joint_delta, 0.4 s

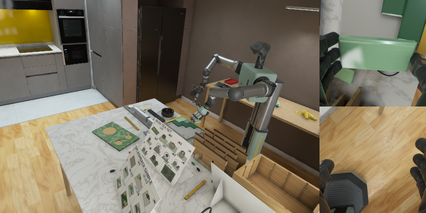R joints 98 65 -118 127 -62 -33 -124, 488 -320 154, 42 -9 -91, -1 -100 9, 114, tips 0 -66 145, 23 65 147, 0 65 146, -23 65 147. L joints 96 33 -115 116 -59 -29 -152, 533 115 149, 41 -8 -91, -71 -65 -27, 98, tips 0 63 145, 23 -53 146, 0 -53 146, -23 -53 147. Torso joints 893. Base. Camera 960 1631 1080, -5 -88 -47, -100 3 7

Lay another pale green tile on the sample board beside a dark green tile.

R501500500501499500501499t500500500i500500500m500500500r500500500 L470441499377494629418485t500477501i500513500m500512500r500513500 B500500500
